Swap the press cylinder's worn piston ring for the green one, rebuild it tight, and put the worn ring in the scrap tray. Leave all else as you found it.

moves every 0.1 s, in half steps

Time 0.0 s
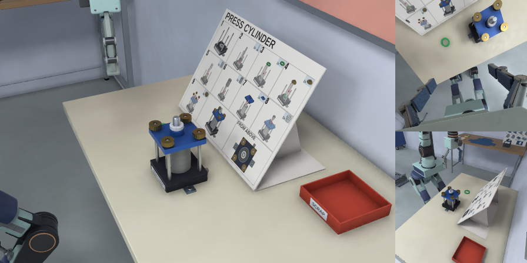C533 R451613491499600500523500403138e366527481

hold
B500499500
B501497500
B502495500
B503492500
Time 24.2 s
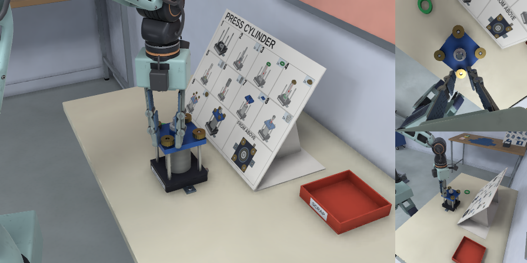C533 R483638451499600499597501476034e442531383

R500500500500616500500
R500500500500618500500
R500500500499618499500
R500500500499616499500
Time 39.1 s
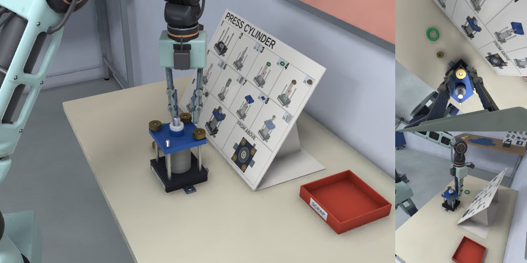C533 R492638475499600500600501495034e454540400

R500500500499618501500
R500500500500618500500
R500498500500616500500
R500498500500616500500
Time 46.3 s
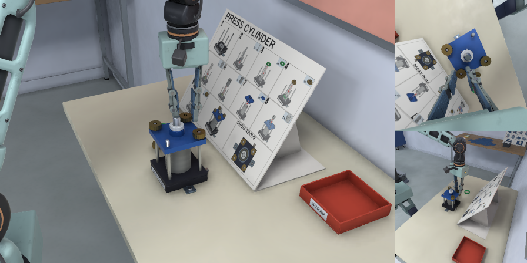C533 R492638475499600499402499479027e442539409

hold
hold
hold
R500500500500474500500
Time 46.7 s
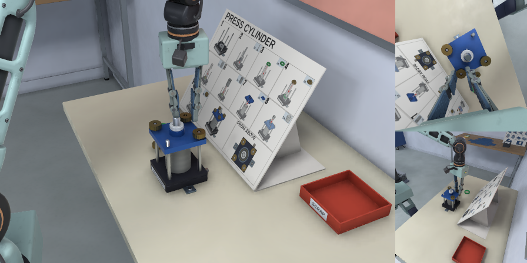C533 R492638475499600500403499477026e442539409

R500500500500426500500
R500500500500392500500
R500500500500384500500
R500500500500382500500
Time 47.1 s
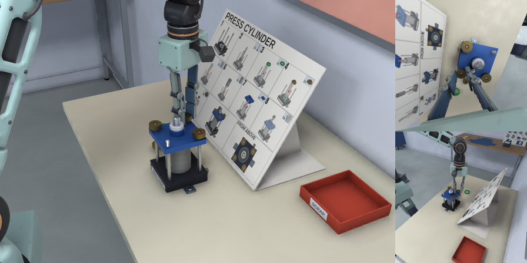C533 R492638475499600499448499415026e445539407

R500500500500382500500
R500500500500382500500e522502483
R500500500500382500500
R500500500501382501500
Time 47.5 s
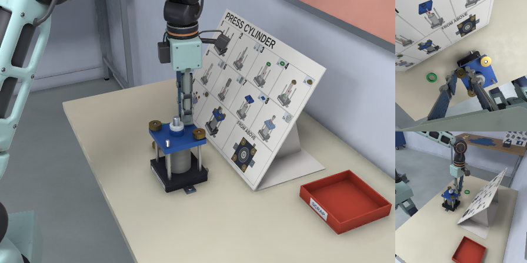C533 R491638475499600499523500403026e449540404

R500500500501380501500
R500500500500384500500
R500500500500384500500
R500500500501382501500
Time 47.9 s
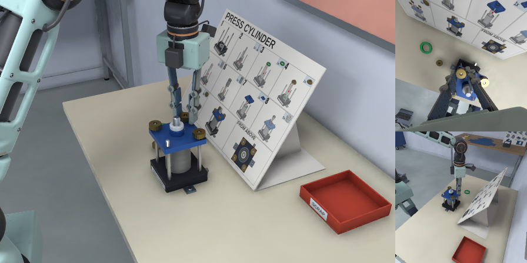C533 R491638475499600500595501468026e453540401

R500500500501382501500
R500500500500384500500
R500500500500382500500
R500500500501382501500
